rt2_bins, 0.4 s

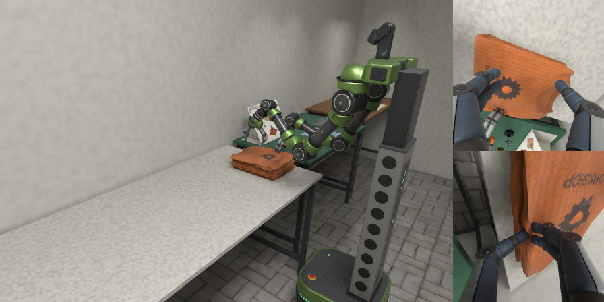R 598 -126 881, 17 52 -84, -15 85 50, 1, tips 0 -9 142, 12 11 144, -12 9 144. L 632 129 1012, 0 0 -100, 96 29 0, 89, tips 0 54 146, 12 -53 147, -12 -53 147. Base. Camera -377 1723 1670, 57 -74 -36, -79 -62 3

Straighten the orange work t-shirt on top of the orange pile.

0 128 127 129 153 127 134 255 128 118 134 128 136 132 128 136 132 128 128 128 128 128 128 74 128 128 128 128 128 128 128 128 128 128 128 128
